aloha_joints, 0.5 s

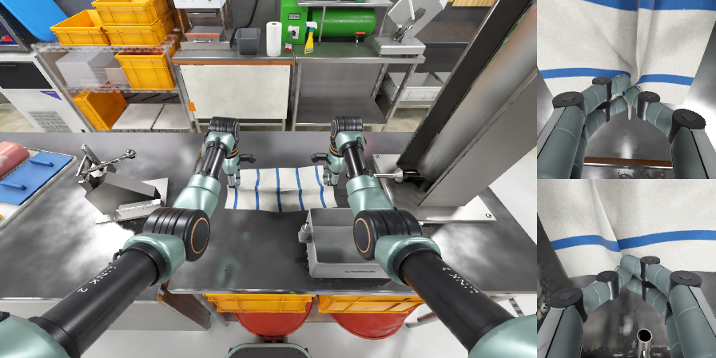R joints 49 -2 50 -2 -98 0, 651 -219 45, 0 0 -100, 100 2 0, 0, tips 0 -4 144, 12 2 145, -12 5 147. L joints 50 -12 46 -8 -97 9, 646 121 44, 0 0 -100, -100 -2 0, 0, tips 0 8 146, 12 -4 147, -12 -5 146. Torso joints 753. Base. Head 0 49. Camera 133 0 662, 65 0 -76, 0 -100 0
[0.869, -0.209, 0.810, -0.136, -1.686, 0.163, 0.00, 0.000, 0.008, 0.146, 0.012, -0.004, 0.147, -0.012, -0.005, 0.146, 0.849, -0.035, 0.873, -0.028, -1.718, 0.007, 0.00, 0.000, -0.004, 0.144, 0.012, 0.002, 0.145, -0.012, 0.005, 0.147, 0.753, 0.000, 0.000, 0.000, -0.001, 0.856]

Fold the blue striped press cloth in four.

[0.869, -0.209, 0.810, -0.136, -1.686, 0.163, 0.00, 0.000, -0.005, 0.139, 0.012, 0.005, 0.143, -0.012, 0.002, 0.143, 0.871, -0.034, 0.828, -0.026, -1.696, 0.007, 0.27, 0.000, -0.027, 0.146, 0.012, 0.030, 0.147, -0.012, 0.027, 0.146, 0.753, 0.000, 0.000, 0.000, -0.002, 0.856]
